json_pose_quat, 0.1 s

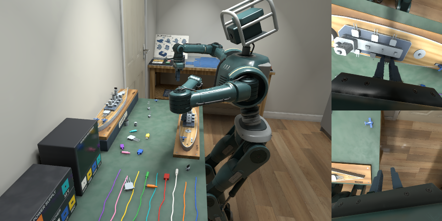R 379 -379 148, -1 -1 -100, 30 -95 0, 23. L 314 72 75, 21 0 -98, 0 100 0, 14. Base. Camera 298 1252 655, 9 -90 -42, -99 -11 3
{"right": {"position": [0.379, -0.379, 0.148], "rotation": [0.002, 0.989, 0.150, -0.008], "gripper": 0.023}, "left": {"position": [0.314, 0.072, 0.075], "rotation": [0.105, 0.002, 0.994, 0.000], "gripper": 0.014}, "base": [0.000, 0.000, 0.000]}

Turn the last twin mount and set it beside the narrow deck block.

{"left": {"position": [0.314, 0.072, 0.069], "rotation": [0.103, 0.002, 0.995, 0.000], "gripper": 0.009}}
